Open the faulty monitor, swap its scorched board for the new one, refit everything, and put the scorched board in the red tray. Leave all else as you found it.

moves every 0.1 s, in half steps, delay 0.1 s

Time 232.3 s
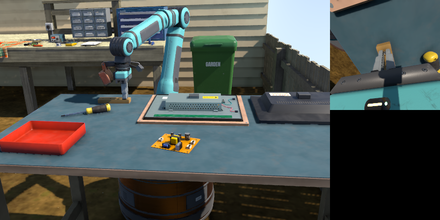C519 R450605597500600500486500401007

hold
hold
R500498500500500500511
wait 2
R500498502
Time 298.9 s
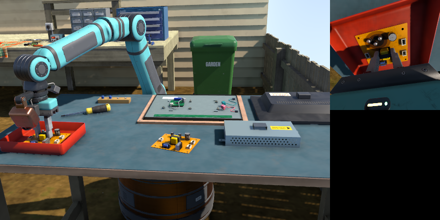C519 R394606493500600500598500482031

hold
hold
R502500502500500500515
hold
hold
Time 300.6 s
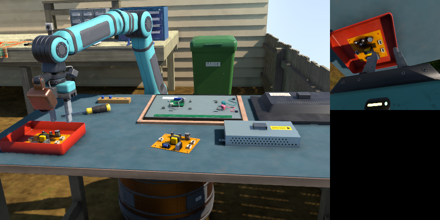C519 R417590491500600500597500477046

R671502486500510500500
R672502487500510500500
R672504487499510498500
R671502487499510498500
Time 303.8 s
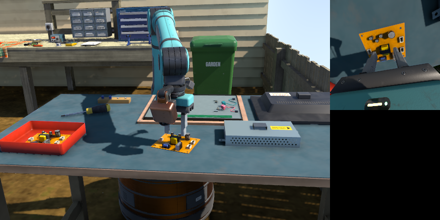C519 R504603483500600500591500458046

R499526503
hold
hold
hold
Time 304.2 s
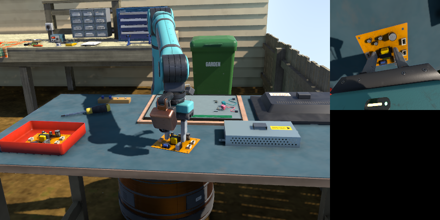C519 R504607483500600500590500457046

hold
R501498502500500500460
R501498502500500500460
R499498503500500500465
hold
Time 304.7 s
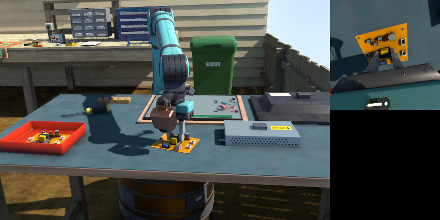C519 R504607483500600500590500457031

R498490501
R499474503
R502450510500498500500
R510426526
R522420556500494500500
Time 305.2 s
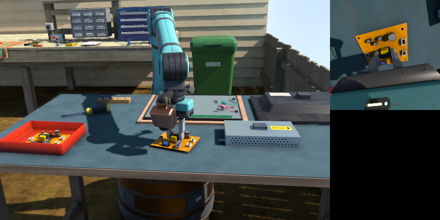C519 R504603483500600500591500458031

R537430593500490500500
R548452625500486500500
R556468643499484498500
R558480651499484498500
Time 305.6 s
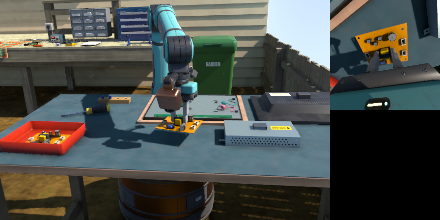C519 R510593498499600500593500463031

R560484653500484500500
R558486653502484499500
R558484653502484499500
R559484653502484499500
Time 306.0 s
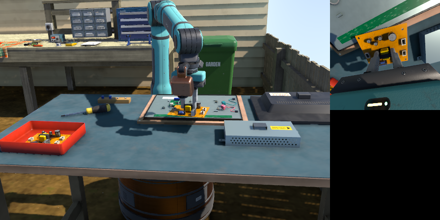C519 R520591521500600500596500471031

R559484654500484500500
R559486650500484500500
R556486645500484498500
R549496629502486498500
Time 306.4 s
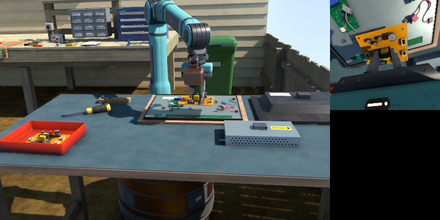C519 R529589545499600499598501480031

R539508604502490498500
R527522574502492500500
R517530542
R509526521
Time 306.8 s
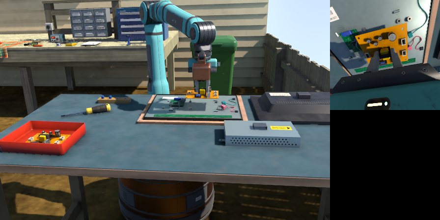C519 R535590561500600500599500485031

hold
R501504504
hold
R498498502
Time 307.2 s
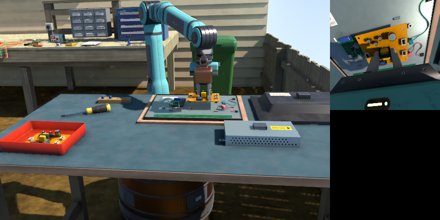C519 R536593563500600500599500486031

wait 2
R498508502
R500520502
R500526502
R500526500
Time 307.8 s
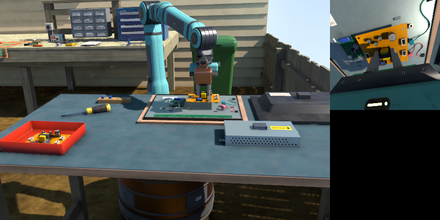C519 R536596563500600500599500486031

R500524500
R498520502
R498518502
R498514502
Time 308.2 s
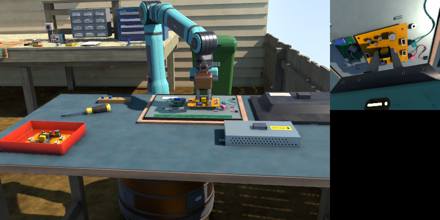C519 R536600562500600500599500486031

hold
R500504502
hold
hold
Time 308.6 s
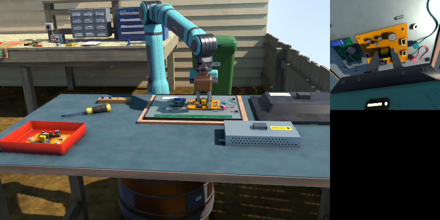C519 R536601563500600500599500486031

R500498502
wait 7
R500496502500500500515
R500498502
hold
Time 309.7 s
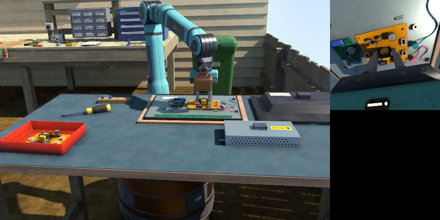C519 R536601563500600500599500486046

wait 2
R498490502
R498478500
R494458503
R490436503500498500500
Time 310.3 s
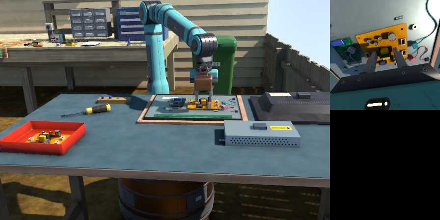C519 R536600562500600500599500486046

R465430513500488500500
R429438526500472500476
R390458540500456500500
R363480548500446500500
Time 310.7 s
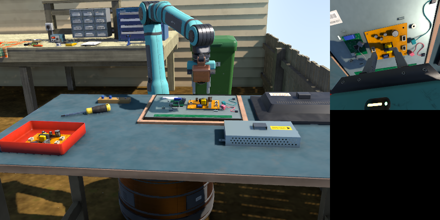C519 R530590564500600500600500494033

R351494551500442500500
R347502554500440500500
R345506553502438502500
R346506556502438502500
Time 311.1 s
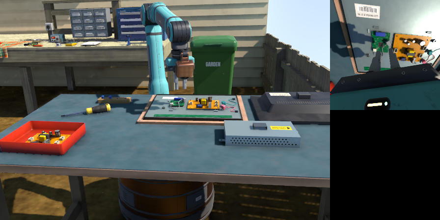C519 R507589572501600500597499526022

R345506554501438503500
R345506555501438503500
R347508554501438503500
R348506554501438503500
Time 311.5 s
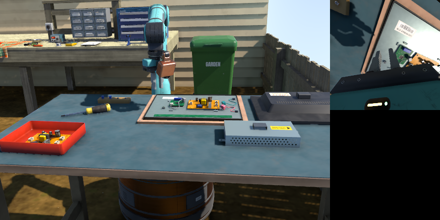C519 R482590580500600501583499556022

R349506552500440503500
R350506551500440503500
R350506551501440504500
R351506551501440504500
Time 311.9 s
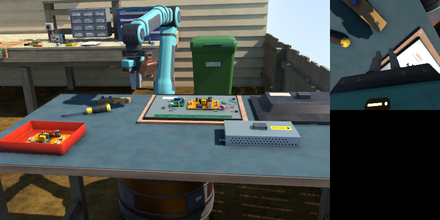C519 R459591588500600500560500580022

R352506552501442504500
R356506549502444503500
R367512546502448504500
R390522537501458504500
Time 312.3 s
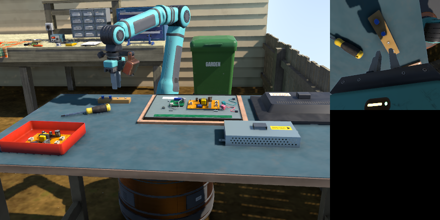C519 R436592596499600500531500595022

R419532528501468504500
R453538517
R476532511500490502500
R491520506
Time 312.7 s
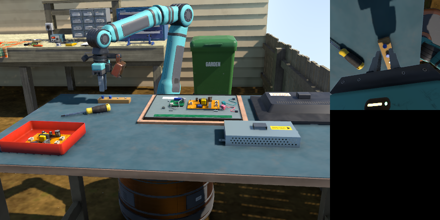C519 R424597600498600500515500599022

hold
hold
hold
hold
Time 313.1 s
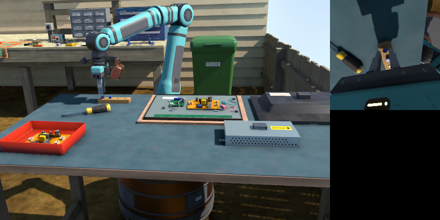C519 R423599600497600500514500599022

hold
hold
R502500502
hold
hold
R502498502
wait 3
R500510502
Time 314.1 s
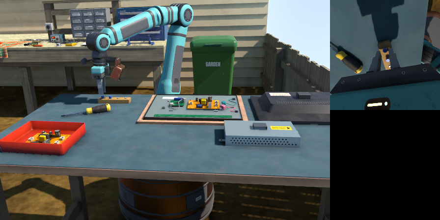C519 R423599600497600500514500599022

R502522502
R502530502
R502528502
R500518502
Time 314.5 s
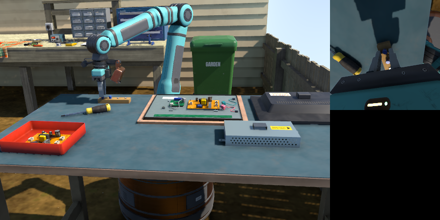C519 R423603600497600500514500599022

R500510502
hold
hold
hold
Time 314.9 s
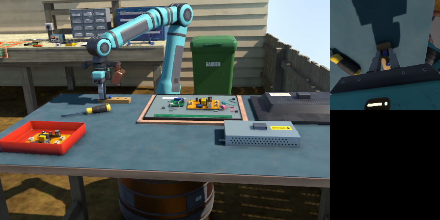C519 R423605600497600500514500599022

R500498502500500500478
hold
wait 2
R500496502
R500482502
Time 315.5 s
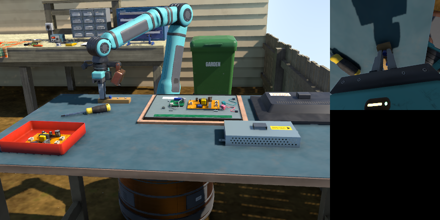C519 R423605600497600500514500599012

R502464502
R506438499
R519420493
R555424476
